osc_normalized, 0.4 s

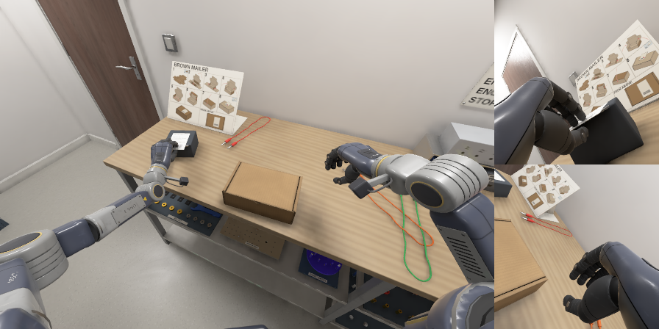R 449 -268 1097, 34 5 -94, 93 16 34, 24, tips 15 27 124, 21 66 125, 4 66 126, -12 67 122, -28 69 110. L 766 235 958, 86 -8 -50, -50 5 -87, 8, tips 15 -33 124, 21 -57 125, 4 -55 125, -13 -54 122, -27 -56 109. Base. Head -5 44. Camera 115 -8 1474, 71 -6 -70, -9 -100 0

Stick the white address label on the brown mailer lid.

[0.000, 0.000, 0.000, 0.000, 0.000, 0.000, 0.50, 0.000, 0.000, 0.000, 0.000, 0.000, 0.000, 0.000, 0.000, 0.000, 0.000, 0.000, 0.000, 0.000, 0.000, 0.000, -0.017, 0.000, 0.006, 0.000, 0.000, 0.000, 1.00, -0.001, -0.029, 0.004, 0.000, 0.019, 0.001, 0.000, -0.011, -0.004, 0.000, 0.007, 0.000, 0.000, 0.008, 0.000, 0.000, 0.000, 0.000, 0.000, 0.000]
